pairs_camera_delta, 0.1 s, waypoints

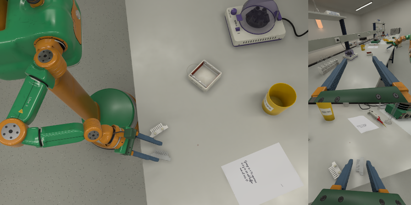R 7 158 872, 80 35 48, -21 92 -32, 42. L -168 -633 964, 72 65 -24, -69 70 -15, 80. Camera 914, -9 -35 -93

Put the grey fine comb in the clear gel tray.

R: position x=+5 y=+6 z=+7 rotation rx=+0.1 ry=+0.0 rz=-0.3 | L: position x=-1 y=+0 z=+0
